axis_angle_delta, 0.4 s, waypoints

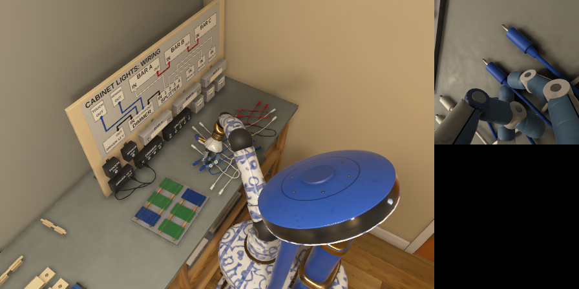R 501 -209 16, 9 57 -82, -13 -81 -58, 16, tips 0 28 102, 8 5 146, -9 5 145. Base. Camera -127 613 1360, 37 -54 -76, -83 -56 0

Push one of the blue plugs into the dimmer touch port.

position: 0.0 0.1 -0.2; rotation: 0.40 0.72 0.57 0.1; gripper: 0.0; thumb: 0.0 0.0 0.0; index: -1.0 -0.1 -0.6; middle: 1.1 -0.2 -0.6
base: 0.0 0.0 0.0
